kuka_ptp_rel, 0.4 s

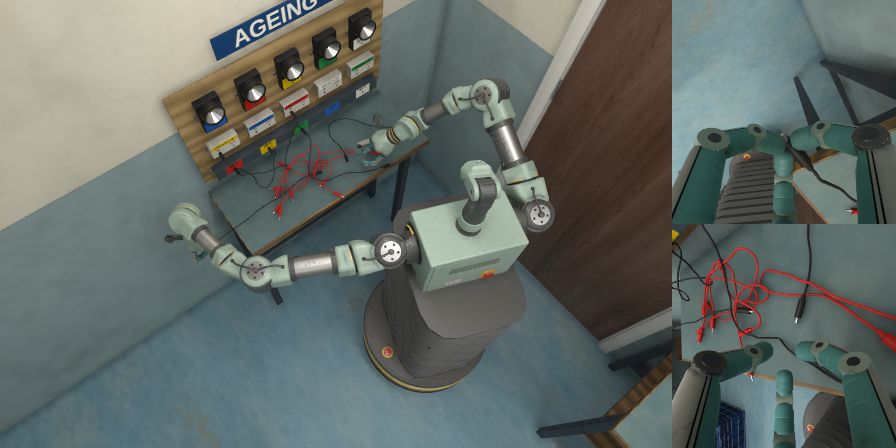R joints 120 -3 -138 97 -25 3 -33, 508 160 887, 20 63 -75, -21 -72 -66, 26, tips 0 -21 146, 18 11 147, -18 11 147. L joints 121 92 -114 59 -135 118 -52, 277 764 873, 0 0 -100, 94 35 0, 5, tips 0 15 131, 5 -4 131, -8 -5 132. Torso joints 264. Base. Camera -445 446 2298, 45 -8 -89, -24 -97 -3

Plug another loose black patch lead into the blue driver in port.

R: PTP_REL {A1 0.05, A2 -2.08, A3 0.51, A4 0.11, A5 0.67, A6 -1.26, A7 0.99}
R: GRIP(25.8)
L: PTP_REL {A1 0.05, A2 0.04, A3 0.07, A4 0.22, A5 -0.18, A6 0.14, A7 0.10}
L: GRIP(0.0)
